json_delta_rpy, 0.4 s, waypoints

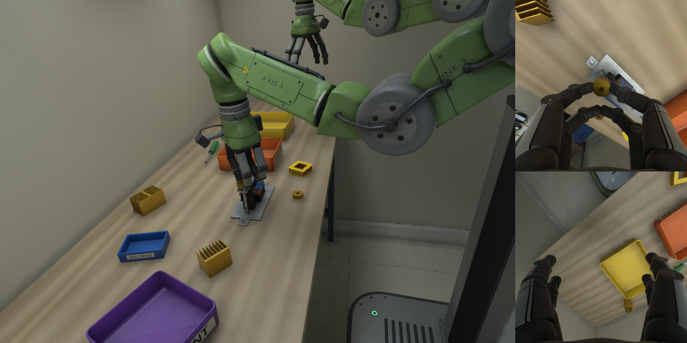R 408 -431 229, 0 0 -100, 55 84 0, 126, tips 18 -74 147, 18 74 147, -18 74 147, -18 -74 147. L 445 81 94, -5 -5 -100, 67 -74 0, 18, tips 18 17 145, 18 -17 146, -18 -6 142, -18 5 141. Base. Camera 212 621 435, 32 -81 -49, -95 -31 -11

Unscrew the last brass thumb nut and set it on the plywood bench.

{"right": {"position": {"x": 0.2, "y": 0.0, "z": -0.1}, "middle": {"middle_x": 0.0, "middle_y": -0.1, "middle_z": 0.0}}, "left": {"position": {"x": 7.2, "y": -4.6, "z": 0.6}, "rotation": {"roll": 0.1, "pitch": 0.1, "yaw": 24.4}, "grip": 0.03, "thumb": {"thumb_x": 0.0, "thumb_y": -15.0, "thumb_z": -6.3}, "index": {"index_x": 0.0, "index_y": 25.0, "index_z": -10.9}, "middle": {"middle_x": 0.0, "middle_y": 11.6, "middle_z": -4.9}, "ring": {"ring_x": 0.0, "ring_y": -10.8, "ring_z": -5.4}}, "base": {"forward": -0.1, "left": 0.1, "turn_left": 0.0}}
